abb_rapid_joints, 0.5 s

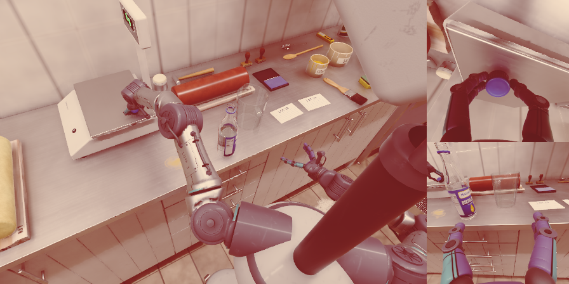R joints 55 44 107 127 6 34 -30, 360 7 117, 65 74 -17, 75 -66 0, 83, tips 0 -50 96, 8 49 96, -8 49 97. L joints 120 30 -52 52 -132 41 79, 374 576 124, 37 39 -84, -84 53 -13, 27, tips 0 20 95, 8 -17 97, -8 -19 97. Torso joints 361. Camera -197 140 759, 62 15 -77, 28 -96 4
T_ROB_R: MoveAbsJ [54.5,43.5,106.9,127.2,5.8,34.3,-30.5], vmax, fine, tool0;
T_ROB_R: g_MoveTo 83.2;
T_ROB_R: Set_thumb [0.0,-49.6,95.7];
T_ROB_R: Set_index [7.6,49.5,96.5];
T_ROB_R: Set_middle [-7.6,49.4,96.5];
T_ROB_L: MoveAbsJ [119.6,30.1,-52.4,51.9,-131.9,41.1,78.9], vmax, fine, tool0;
T_ROB_L: g_MoveTo 27.2;
T_ROB_L: Set_thumb [0.0,20.3,95.5];
T_ROB_L: Set_index [7.6,-17.2,97.2];
T_ROB_L: Set_middle [-7.6,-19.2,97.3];
Set_torso [360.7];

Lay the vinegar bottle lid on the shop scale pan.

T_ROB_R: MoveAbsJ [55.1,51.6,107.5,128.9,7.6,28.9,-29.3], vmax, fine, tool0;
T_ROB_R: Set_thumb [0.0,-48.9,95.5];
T_ROB_R: Set_index [7.6,49.4,96.4];
T_ROB_R: Set_middle [-7.6,49.6,96.6];
T_ROB_L: MoveAbsJ [119.5,30.1,-52.2,52.0,-131.8,40.9,78.8], vmax, fine, tool0;
T_ROB_L: g_MoveTo 47.2;
T_ROB_L: Set_thumb [0.0,30.2,96.2];
T_ROB_L: Set_index [7.6,-27.4,96.7];
T_ROB_L: Set_middle [-7.6,-28.6,96.9];
